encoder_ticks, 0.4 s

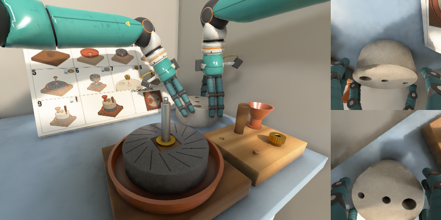R joints 105 28 -79 50 86 -82 -143, 646 -66 858, 10 -6 -99, -99 -14 -9, 126, tips 0 -75 146, 12 74 147, -12 75 146. L joints 88 35 -55 60 -87 69 44, 636 12 857, 8 -53 -85, 99 14 0, 126, tips 0 75 145, 12 -74 147, -12 -73 147. Torso joints 431. Base. Head 8 22. Camera 195 13 1004, 92 13 -37, 14 -99 0
3241,2365,1148,2620,3024,1114,423,126,0,-75,146,12,74,147,-12,75,146,3050,2445,1420,2735,1058,2828,2551,126,0,75,145,12,-74,147,-12,-73,147,431,0,0,2048,2138,2297

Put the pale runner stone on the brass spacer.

3230,2353,1146,2609,3016,1125,424,126,0,-73,146,12,72,147,-12,74,146,3043,2433,1415,2721,1053,2816,2543,126,0,72,145,12,-72,147,-12,-72,146,431,0,0,2048,2138,2297
